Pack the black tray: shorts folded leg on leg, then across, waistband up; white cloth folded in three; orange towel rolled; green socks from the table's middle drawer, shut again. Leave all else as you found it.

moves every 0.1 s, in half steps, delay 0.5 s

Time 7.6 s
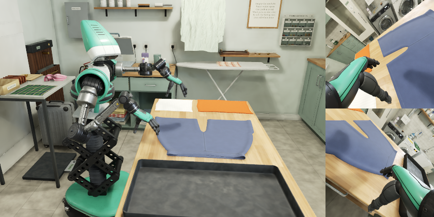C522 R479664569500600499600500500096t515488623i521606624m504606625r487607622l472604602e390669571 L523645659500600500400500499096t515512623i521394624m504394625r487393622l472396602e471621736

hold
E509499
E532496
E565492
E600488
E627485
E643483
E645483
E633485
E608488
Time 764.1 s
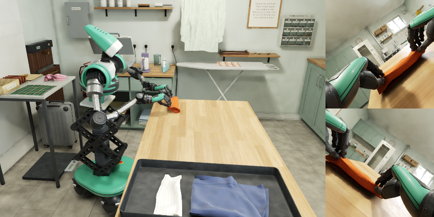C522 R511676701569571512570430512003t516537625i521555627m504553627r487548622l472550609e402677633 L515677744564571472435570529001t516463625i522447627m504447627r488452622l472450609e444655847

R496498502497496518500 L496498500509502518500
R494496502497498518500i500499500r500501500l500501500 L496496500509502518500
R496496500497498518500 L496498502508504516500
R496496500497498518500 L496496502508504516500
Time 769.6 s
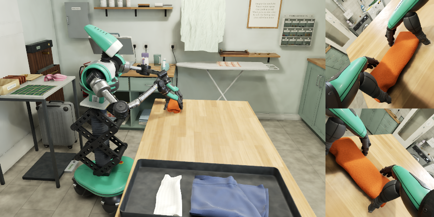C522 R519683703500600505597499523096t515491623i521601625m504605625r487604621l472602603e436663642 L521683741499600495412501547096t515508624i521399625m504395625r487395622l472397603e463645831

Ri500494500m500488500r500488500l500485502 Lt500489500i500511500m500512500r500511500l500516502
Ri500495500m500489500r500495500l500488500 Lt500493500i500505500m500511500r500512500l500513500
Ri500496500m500495500r500495500l500496500 Lt500498500i500505500m500505500r500505500l500504500
Rt500501500i500499500m501500500r500496500l500495500 Lt500497500m500504500r500505500l500504500
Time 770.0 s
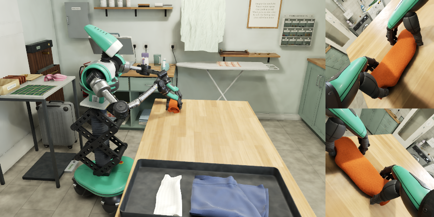C522 R519683703500600505597499523068t515504626i521584625m504589625r487587621l472594607e436663642 L522683741499600495412501547064t515492625i521415626m504411625r487410622l472405607e463645831

Rt500507501i500498499m500500499r500495500l500494500 Lt500498499m500501499r500507499l500507500
Rt500512502i500496499m500498499 Lt500493498i500506499m500503499r500509499l500509500
Rt500512502i500494499m500497499 Lt500488497i500508498m500504499r500507500
Rt500509501m500497500r500498500l500498500 Ll500503500
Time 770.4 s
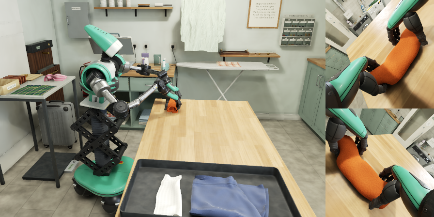C522 R519683703500600505597499523068t515492624i521575625m504575626r487575621l472578609e436663642 L521683741499600495412501547040t515481625i521425626m504426626r487424622l473423609e463645831

Rt500506500i500497500 Lt500493499r500503500l500502500
Ri500498500m500498500l500498500 Lt500498500i500502500l500502500
Rt500503500i500498500m500498500r500498500l500498500 Lt499500501i500501501
Rt500503500i500497500m500497500r500497500l500497500 L500500500t499501501r500503500
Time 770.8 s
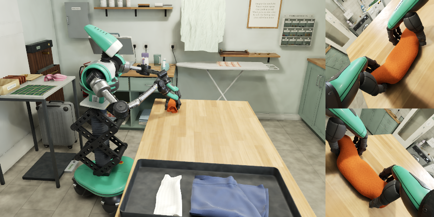C522 R519683703500600505597499523057t515500626i521572625m504573625r487570621l472572609e436663642 L521683741499600495412501547034t516478624i521429625m504428625r487431621l472430609e463645831

Ll500502500
Lm500501501r501504500
Rt500503500i500497500m500498500r500498500l500498500
R500498500t500503499 Lt499499500l500501500
Rr500498500 Lm500501500
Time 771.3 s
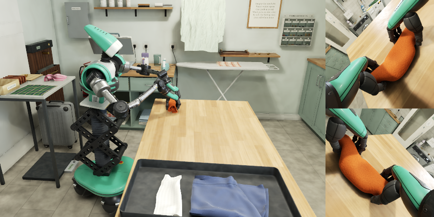C522 R519683703500600505597499523045t515508626i521567624m504570625r487567621l472569609e436663642 L521683741499600495412501547029t516476624i521433625m504431624r487434622l472433609e463645831

Rt500504499i500497499m500497499r500497500l500497500 L500500500l500501500
Rt500510498i500490498m500490499r500492500l500493500 L500498500m500501500r500502499
R500498500i500490499r500490500l500490500
Rt500506499m500492500r500491500l500491500 L500498500
R500496500i499495500m500494500r500492500l501492500 L498498500r500502500
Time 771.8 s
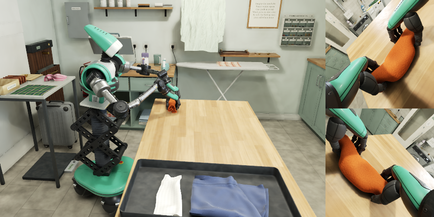C522 R519683703500600505597499523040t516510625i521564625m504567625r487565621l472566609e436663642 L522683741499600495412501547030t516477625i521433625m504432625r488436622l472435609e463644831

Rt499502500r500494500l501494500 L500496502
R500496500i500496500m500496500r500495500 L500496502l500501500
Ri500495500m500496500r500496500l500496500
L500498500
